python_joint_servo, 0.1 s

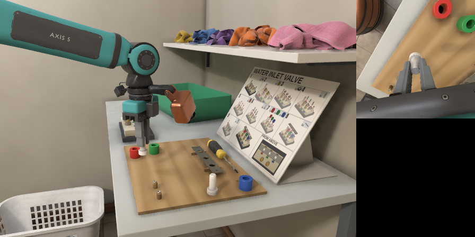R joints 3 0 106 0 74 56, 644 -28 101, 0 0 -100, 86 52 0, 15. Camera 322 -680 376, 54 80 -28, 83 -56 -1
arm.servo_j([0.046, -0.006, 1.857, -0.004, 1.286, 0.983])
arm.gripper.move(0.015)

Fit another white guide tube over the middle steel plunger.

arm.servo_j([-0.060, 0.039, 1.752, -0.001, 1.351, 1.086])
arm.gripper.move(0.000)
